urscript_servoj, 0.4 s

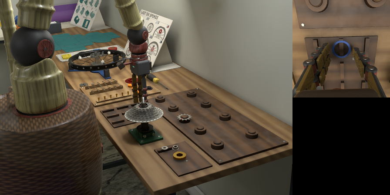R joints -32 17 42 98 0 23 27, 438 261 852, -1 0 -100, 9 -100 0, 50. Torso joints 269. Camera -1 -1190 1487, 28 88 -38, 94 -32 -6
servoj([-0.5671, 0.2984, 0.7247, 1.7098, 0.0059, 0.4099, 0.4670])
rq_move(157)
set_torso([0.269])

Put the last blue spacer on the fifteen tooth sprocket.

servoj([-0.5654, 0.3038, 0.7281, 1.7068, 0.0105, 0.4010, 0.4611])
